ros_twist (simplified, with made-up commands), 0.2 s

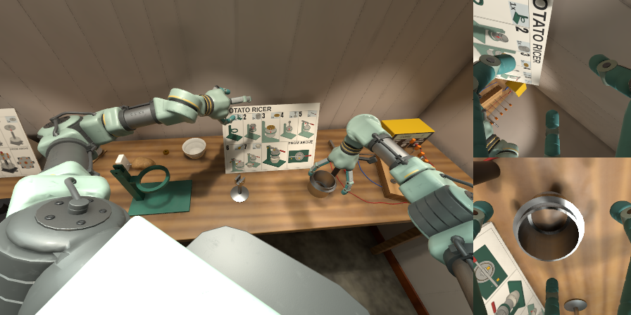R 629 -74 110, -1 1 -100, -98 18 1, 133, tips 0 -75 146, 64 37 147, -65 37 147. L 580 328 331, 90 -12 -41, 31 84 44, 88, tips 0 52 147, 45 -26 147, -45 -26 147. Base. Head 30 49. Camera 95 42 683, 57 33 -75, 50 -87 0

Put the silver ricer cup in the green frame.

right_twist: {linear: {x: 0.003, y: 0.021, z: -0.004}, angular: {x: -0.01, y: 0.00, z: 0.03}}
right_gripper: {position: 0.134}
right_thumb: {thumb_x: 0.000, thumb_y: 0.000, thumb_z: 0.000}
right_index: {index_x: 0.000, index_y: 0.000, index_z: 0.000}
right_middle: {middle_x: 0.000, middle_y: 0.000, middle_z: 0.000}
left_twist: {linear: {x: 0.000, y: 0.000, z: 0.000}, angular: {x: 0.00, y: 0.00, z: 0.00}}
left_gripper: {position: 0.089}
left_thumb: {thumb_x: 0.000, thumb_y: 0.000, thumb_z: 0.000}
left_index: {index_x: 0.000, index_y: 0.000, index_z: 0.000}
left_middle: {middle_x: 0.000, middle_y: 0.000, middle_z: 0.000}
cmd_vel: {linear: {x: 0.000, y: 0.000}, angular: {z: 0.00}}
head: {pan: 0.00, tilt: 0.00}
